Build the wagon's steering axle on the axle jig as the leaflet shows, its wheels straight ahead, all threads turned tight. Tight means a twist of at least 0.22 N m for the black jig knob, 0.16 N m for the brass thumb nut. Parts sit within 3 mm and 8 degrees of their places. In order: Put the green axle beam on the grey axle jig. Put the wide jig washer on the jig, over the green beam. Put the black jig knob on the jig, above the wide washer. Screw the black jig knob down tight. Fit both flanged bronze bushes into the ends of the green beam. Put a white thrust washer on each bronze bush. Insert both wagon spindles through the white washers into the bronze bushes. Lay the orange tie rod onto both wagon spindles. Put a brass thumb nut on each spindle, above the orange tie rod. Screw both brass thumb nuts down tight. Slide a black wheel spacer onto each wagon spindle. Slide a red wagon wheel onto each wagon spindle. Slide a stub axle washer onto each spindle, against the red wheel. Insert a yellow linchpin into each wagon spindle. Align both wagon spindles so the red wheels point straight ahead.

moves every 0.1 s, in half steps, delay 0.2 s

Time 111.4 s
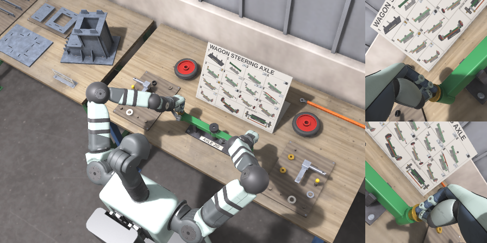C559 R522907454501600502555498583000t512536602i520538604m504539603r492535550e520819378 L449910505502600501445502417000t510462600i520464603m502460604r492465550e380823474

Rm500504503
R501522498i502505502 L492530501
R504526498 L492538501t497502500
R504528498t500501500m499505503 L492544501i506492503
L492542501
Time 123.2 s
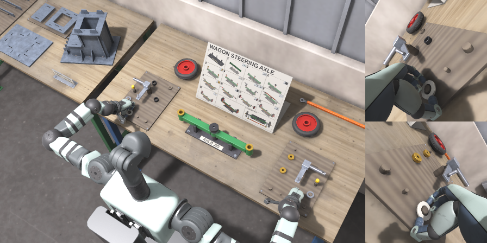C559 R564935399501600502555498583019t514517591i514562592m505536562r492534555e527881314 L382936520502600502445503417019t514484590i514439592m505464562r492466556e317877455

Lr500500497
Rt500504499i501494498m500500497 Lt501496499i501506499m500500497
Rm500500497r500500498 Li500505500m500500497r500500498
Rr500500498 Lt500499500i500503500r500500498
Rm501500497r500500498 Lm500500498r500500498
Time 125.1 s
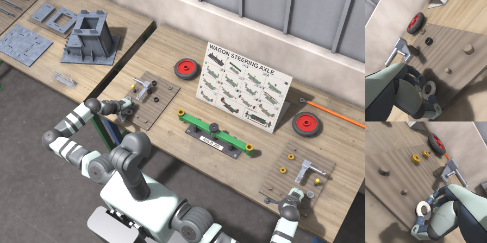C559 R564933399501600501555498583017t514519590i514560591m505538553r492536547e527881314 L382934520502600502445503417017t514482590i514441592m505463556r492465550e317877455

R486448517 L504434498
R470448543 L526424493
R453458565 L555430486
R444468578502500501500 L580450480
R442474581 L598474474
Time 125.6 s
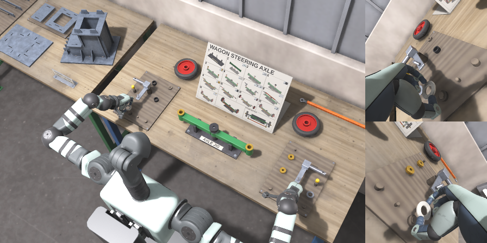C559 R560923404501600501555498583017t514519590i514560591m505538553r492536547e531873317 L384921519502600502445503417017t513482591i514441592m505463557r492465551e318873457

R440476580 L605486472t500498499i501504499m500500499r500500499
R440474580 L608484472
R440474580 L606486471t500497499i501505498m500499498r500500498
R440474580e495440604 L606486471
R440474580 L605484472m500500498r500499498
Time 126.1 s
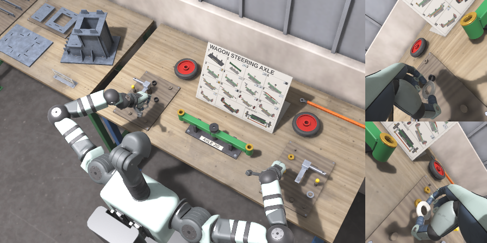C559 R545916424501600501555498583017t514519590i514560591m505538553r492536547e536846338 L409913514501600502445503417017t513482591i514441592m505463557r492465550e333850471

R440476580 L605484472m500500498
R444476575503498500500 L602486472r500499498
R449480566 L593488475
R460492550 L570498480e579490507
R472504534 L548508485
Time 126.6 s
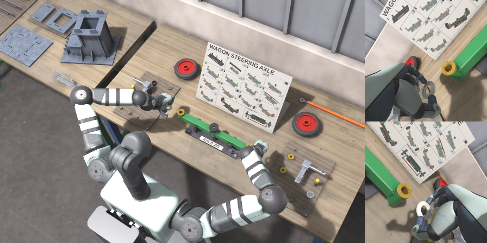C559 R530911446501600501555498583017t514519590i514560591m505538553r492536547e532832365 L437909508502600503445503416017t513482591i514441592m505463554r492464548e362834479

R483506517 L523508490
R493500505
hold
L498498499
hold
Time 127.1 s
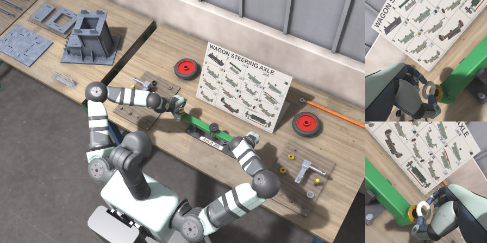C559 R524911454501600502555498584017t514519590i514560591m505538553r492536547e528829375 L449910505502600503445503416017t513482591i514441592m505463554r492464547e374832480

hold
hold
hold
R500498497
hold
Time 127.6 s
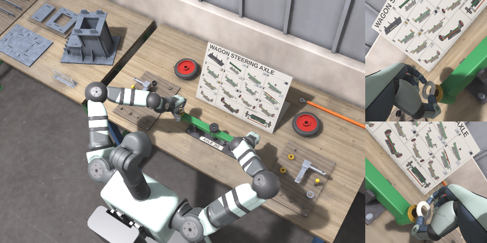C559 R524911454501600502555497584017t514519590i514560591m505538553r492536547e528829375 L449910505502600503445503416017t513482591i514441592m505463554r492464547e374832480

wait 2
R498512499494500498500 L497510497511500496500
R496524499491500498500 L496520499520500491500
R494528501491500498500 L496524499520500491500
R497522500 L497520500513500493500
R498512499497500500500 L498512499
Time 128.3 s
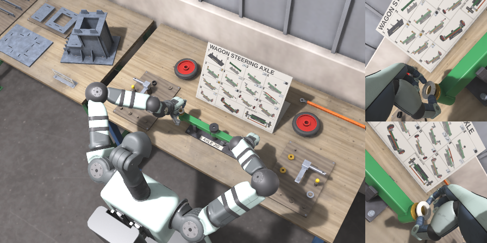C559 R524914454502600498555500584017t514519590i514560591m505538553r492536547e527830377 L448913506505599512445513417017t513482591i514441592m505463554r492464547e374833480

L498504496
hold
hold
R498500496t501502499i500496499 Lt501499500i500504498m500500499
Rt500501500i500499500 Li500502499
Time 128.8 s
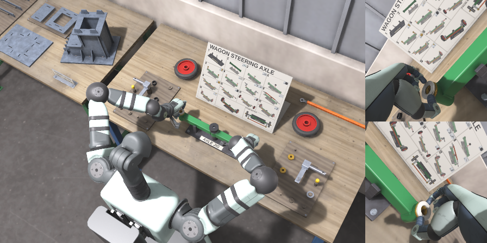C559 R523916454502600496555502584017t514519590i514560591m505538553r492536547e527831380 L448915506508598516446517418016t513481590i514440592m505463554r492464547e375835481

Rt500499500i500501500 Lt500501500i500499500m500500501
R500500497 Lm500500501
Rt499498500 Lt499502500
Ri500501500 Lt499502501i500499500
Rt499496500i499503500 Lt500505501i500497500
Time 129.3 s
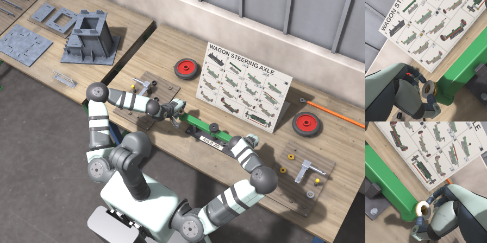C559 R523916454502600496555502584019t514518590i514562591m505538553r492536547e527831380 L448915506507598516446517418017t513481589i514439592m505463554r492464547e375835481

Rt499493500i499507500m500499503r500499502 Lt498509501i499493499m500501502r500501502
Rm500500505r500499504 Lt499512501i499493499m500500505r500502505
Rm500500505r500499504 Lt500506501i499495500m500501506r500502506
Rm500500505r500499505 Lt501502500m500500505r500501505
Rm500500505r500499504 Lt501499500m500500504r500500504
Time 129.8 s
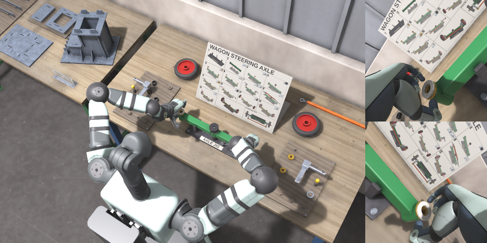C559 R523916454502600496555502584029t512511591i513568591m505537556r492535550e527831380 L448915506507599515446517418029t512490591i513432591m505463557r492466550e375835481

Rm500499504r500499504
R498496499 L498496499
R498492499 L498492499m500500501
R498488499m500500501 L498488499
R498484499 L500484497
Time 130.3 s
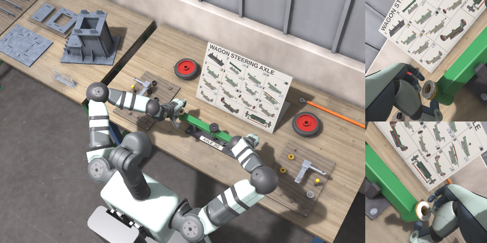C559 R523916454502600496555502584030t512510591i513569591m505536562r492533555e527831380 L448915506507599516446517418030t513490591i513431592m505463562r492466555e375835481

R498480499 L500480497
R500476497 L500476497
R500470497 L498470499
R498468499 L498468499
R498470499 L498470499
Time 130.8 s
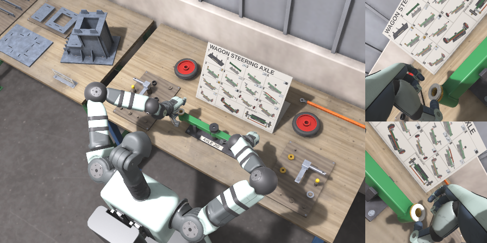C559 R524911454502600496555502584030t512510591i513569591m505536563r492533555e526828378 L448910506508598516446517418030t513490591i513431592m505463562r492466555e374833480

R498476499 L498476499
R498486499 L500484500
hold
hold
R500498497 L500500497
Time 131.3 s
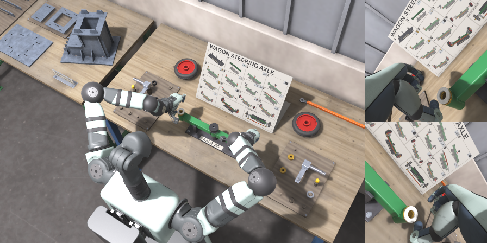C559 R523906454502600496555502584030t512510591i513569591m505536563r492533555e525825376 L448904506508599515446517418030t513490591i513431592m505463562r492466555e372829478

R500498497
Lt501501503i500498504m500500504
Lt502506509i502491510m499496519
Lt501513512i502484512m499480535
Lt499518509i504483508m500454537
Lt500514505i505492504m501454525
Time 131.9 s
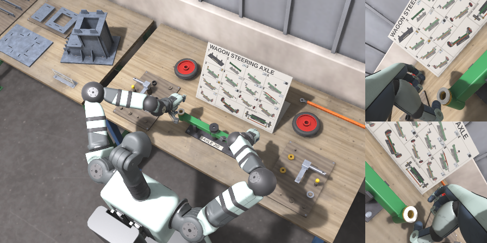C559 R523905454502600496555502583030t512510591i513569591m505536563r492533555e525825376 L448904506508599516446517418036t514493596i513425599m505463573r492466555e372829478

Lt499509501i504498501m501467509
Li503499500m501483501
hold
hold
Rt501499502i500501503m500500501
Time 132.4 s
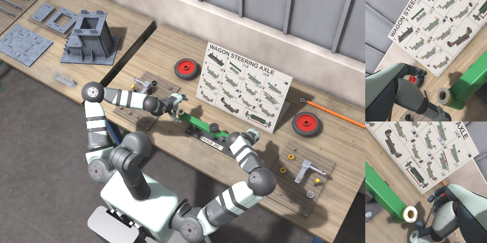C559 R523905454502600496555502583030t512510591i513569591m505536563r492533555e525825376 L448904506508599515446517418080t513510603i519412605m505413606r492466555e372829478

Rt502495508i501507510m499502513
Rt502489512i502514513m499515532
Rt500483511i504517510m500542540
Rt500485506i505512504m501550530
Ri503504501m501537512
Rt499496499i503501500m501521501
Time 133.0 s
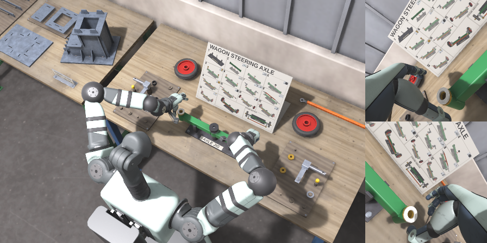C559 R523905454502600496555502584053t514500602i515583604m504548593r492533555e525825376 L448904506508599515446517418080t513511603i519411604m505411606r492466555e372829478

hold
hold
R503496497t499502501i501500500m500500499 L497496500t499497501i501500500
R519480490t500508501i501496501m500496500 L484478513t499492501i501504501m500504500
R541464482503500500500t500511501i500493501m500492500e516504461 L468464530497500500500t500489501i500507501m500507500e451506497
